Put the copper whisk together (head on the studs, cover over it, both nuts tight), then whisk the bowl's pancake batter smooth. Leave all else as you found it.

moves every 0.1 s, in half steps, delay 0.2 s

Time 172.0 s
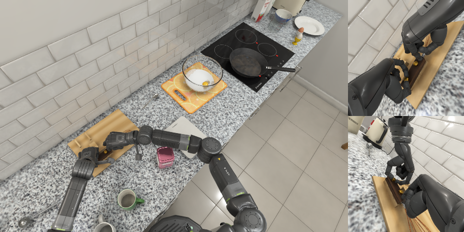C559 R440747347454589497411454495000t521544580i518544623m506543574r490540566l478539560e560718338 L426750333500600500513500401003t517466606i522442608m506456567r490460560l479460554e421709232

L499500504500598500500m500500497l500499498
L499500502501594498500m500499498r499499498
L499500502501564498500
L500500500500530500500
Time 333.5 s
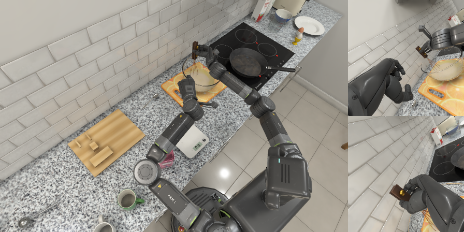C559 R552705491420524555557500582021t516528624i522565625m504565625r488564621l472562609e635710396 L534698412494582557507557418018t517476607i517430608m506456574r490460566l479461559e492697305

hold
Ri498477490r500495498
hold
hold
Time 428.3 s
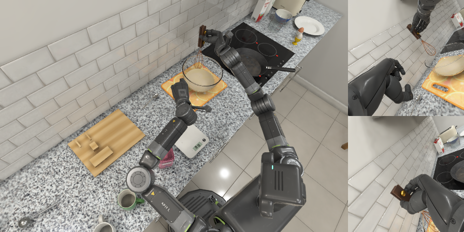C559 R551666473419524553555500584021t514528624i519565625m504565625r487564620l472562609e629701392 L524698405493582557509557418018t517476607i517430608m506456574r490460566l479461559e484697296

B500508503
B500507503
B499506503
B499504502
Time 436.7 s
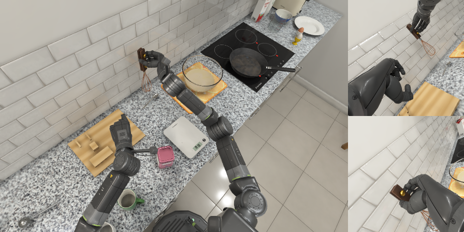C559 R480665424412524540541500591021t516528624i523565625m504564625r487563621l472562609e570701357 L464698353484582555522557421018t517476607i517430608m506456574r490460566l479461559e442697240

R462548434506478468500 L419516445498508499500
R458546432508476469500 L419514443498510499500
R462548435506476468500 L421516446496510499500e471508426
R463550438506478468500 L420514448496510499500e476502430
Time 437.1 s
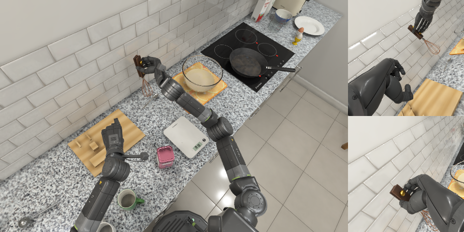C559 R475673415412536532531492595021t516528624i523565625m504564625r487563621l472562609e571704357 L453701346487583555519556419018t517476607i517430608m506456574r490460566l479461559e436700228

R464548436506478468500 L420514448498510499500e480504431
R462548435506478468500t503536484r501496499 L420514448498510499500
R462548435506476468500e484496497 L421516446498510499500
R460548435506476468500e480494496 L422520448496508499500
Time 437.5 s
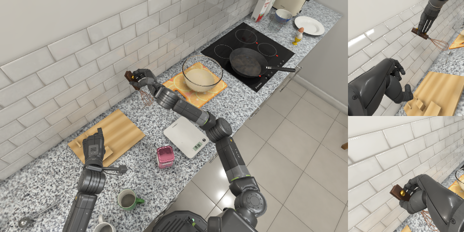C559 R468684403418553521514483598021t516528624i523565625m504564625r487563621l472562609e570705357 L438704336491584554513555417018t517476607i517430608m506456574r490460566l479461559e432701215

R462546435508478469500 L424528449496508499500
R462548435506478468500 L429534452496510499500
R462548435506478468500 L434546456498510499500
R462548435506476468500 L439558460497508501500
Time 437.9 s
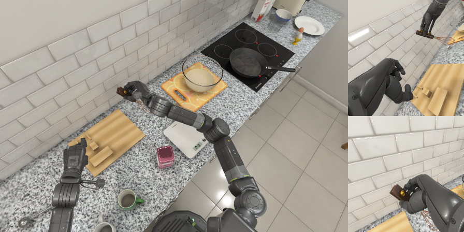C559 R460694391428569512494478597021t516528624i523565625m504564625r488564621l472562609e565705356 L423709326495585552509552415018t517476607i517430608m506456574r490460566l479461559e431704205

R462548435508476469500 L447568462497508501500
R462550435506478468500e459492483 L450572465497508501500
R461548437506478468500e452486481 L453574468498508499500
R459548437506478468500 L457568472498506499500
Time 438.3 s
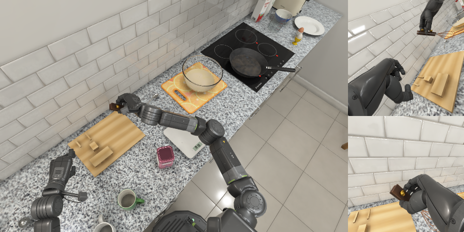C559 R453705378443582505474477594021t516528624i523565625m504564625r488564621l472562609e558704353 L411721319498586551504551414018t517476607i517430608m506456574r490460566l479461559e431712200

R462550435506478468500 L472546481498504499500
R460550435506478468500 L490518491
R462548435506476468500 L503498499
R462550435508476469500
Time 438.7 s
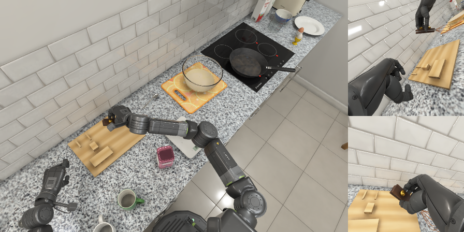C559 R445716365462592501457481588021t516528624i523565625m504564625r488564621l472562609e548703348 L404732314500586550501550414018t517476607i517430608m506456574r490460566l479461559e432717199

R462550435508478469500
R460552435506478468500t502536484r501495498
R460552435506478468500
R460552433505478470500e436490438
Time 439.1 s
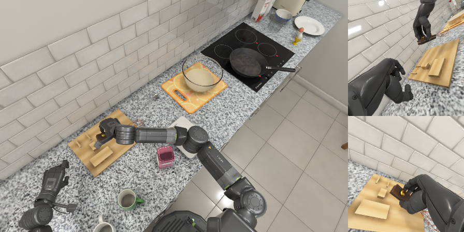C559 R438726353482598502440488579021t516528624i523565625m504564625r488564621l472562609e537703340 L404732314500586550501550414018t517476607i517430608m506456574r490460566l479461559e432717199

R462552434507478471500e436480431
R465548439507478471500e438476424
R479528460504486480500e455480442
R493510483e480488471
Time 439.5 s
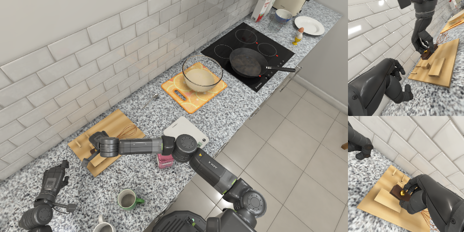C559 R430738340503600504428499569021t516528624i523564625m504564625r488564621l472562609e525700327 L404733314500587550501550414018t517476607i517430608m506456574r490460566l479461559e432717199

hold
Ri497478491
hold
hold
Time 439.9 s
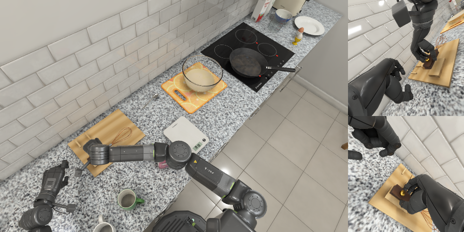C559 R428740337509599505425503566021t516528624i523564625m504564625r488564621l472562609e523698324 L404732314500586550501550414018t517476607i517430608m506456574r490460566l479461559e432717199

hold
R503496499
hold
L506496502
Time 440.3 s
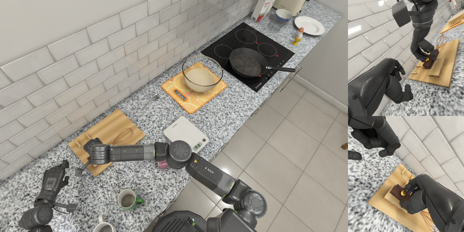C559 R428740337509599505425503566021t516528624i520565625m504564625r488563620l472562609e522698324 L404732314500586550501550414018t517476607i517430608m506456574r490460566l479461559e432717199

hold
hold
hold
R504512501501498496500
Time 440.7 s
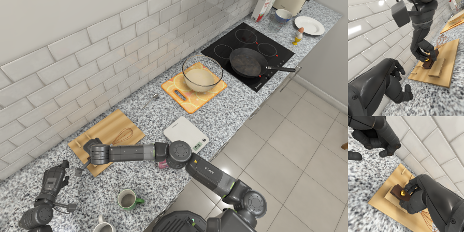C559 R428740337508599505425503566021t516528624i520565625m504564625r488563620l472562609e522698324 L404732314500586550501550414018t517476607i517430608m506456574r490460566l479461559e432717199

R503526503500496494500
R503534503500496494500
R502528501499496496500
R503524499
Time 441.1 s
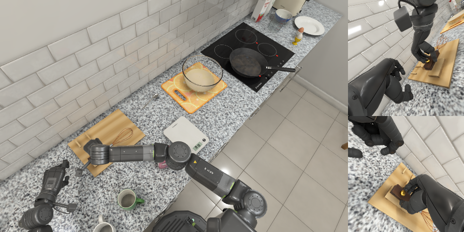C559 R428744337511599505424505565021t516528624i520565625m504564625r488563620l472562609e521700322 L404732314500586550501550414018t517476607i517430608m506456574r490460566l479461559e432717199

R504518499
R504508499
hold
hold
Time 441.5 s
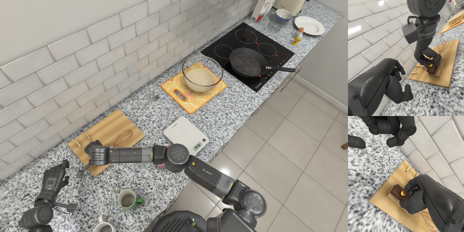C559 R428749337513599505423506564021t516528624i520565625m504564625r488563620l472562609e521702322 L404732314500586550501550414018t517476607i517430608m506456574r490460566l479461559e432717199

hold
hold
hold
R508498502
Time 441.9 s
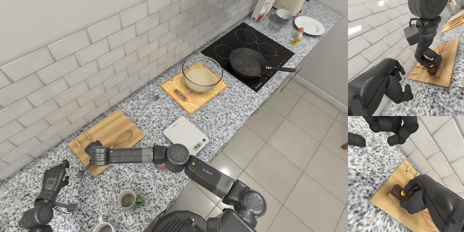C559 R428749337512599505423506564021t516528624i520565625m504564625r488563620l472562609e521702322 L404732314500586550501550414018t517476607i517430608m506456574r490460566l479461559e432717199

R507498504
hold
hold
hold
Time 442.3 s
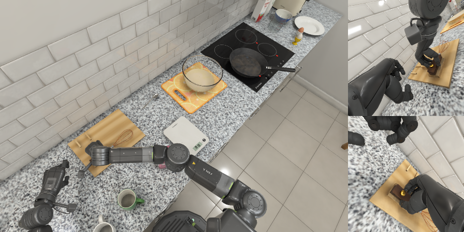C559 R429749338512599505423506564021t516528624i520565625m504564625r488563620l472562609e522703322 L404732314500586550501550414018t517476607i517430608m506456574r490460566l479461559e432717199

hold
R503496497
R502496494501500498500t501536484r500496499
R502498494
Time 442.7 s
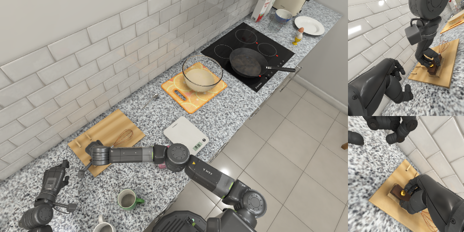C559 R429749338512599505423506564021t516528624i520565625m504564625r488563620l472562609e521703322 L404732314500586550501550414018t517476607i517430608m506456574r490460566l479461559e432717199

R503502497
R504504501
R504506501
hold
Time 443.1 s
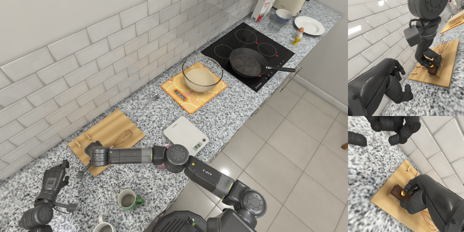C559 R428750337513599506423507564021t515528624i520565625m504565625r488564621l472562609e521703321 L404732314500586550501550414018t517476607i517430608m506456574r490460566l479461559e432717199

R504500499
R504496499
hold
hold
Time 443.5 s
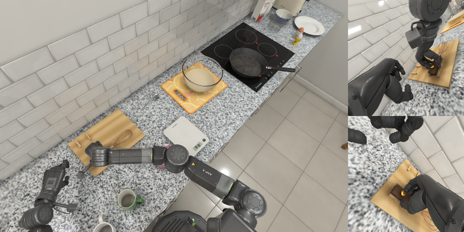C559 R428751337513599506423507564021t514528624i520565625m504565625r488564621l472562609e521703321 L404732314500586550501550414018t517476607i517430608m506456574r490460566l479461559e432717199

hold
hold
hold
R504498499t501521493i500488496m501494498r500497499
